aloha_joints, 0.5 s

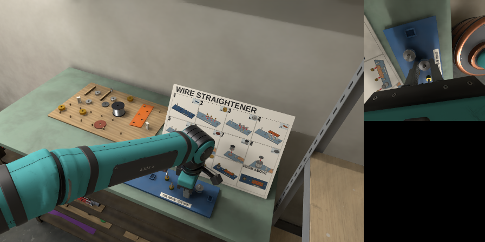R joints 49 -2 115 0 67 -117, 424 -413 42, 0 0 -100, -93 37 0, 27. Camera -41 -347 763, 74 -4 -67, 1 -100 7
[0.850, -0.035, 2.000, 0.001, 1.176, -2.043, 0.24]

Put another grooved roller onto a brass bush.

[0.849, -0.032, 2.006, 0.001, 1.167, -2.042, 0.38]
